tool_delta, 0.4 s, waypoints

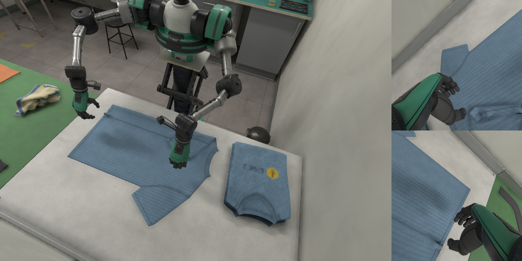R -465 739 625, 14 92 36, -35 39 -85, 42, tips 15 18 124, 21 75 125, 4 75 126, -13 76 121, -28 78 109. L -21 732 387, 13 92 36, 34 -38 86, 42, tips 15 -18 124, 21 -75 125, 4 -75 125, -13 -76 122, -27 -78 109. Base. Camera 856, 6 81 58, 100 -7 0

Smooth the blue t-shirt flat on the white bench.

R500500500500500500501t500500500i500500500m500501500r500500500l500500500 L499557564549498522501t500500500i500500500m500499500r500500500l500500500 B500500500
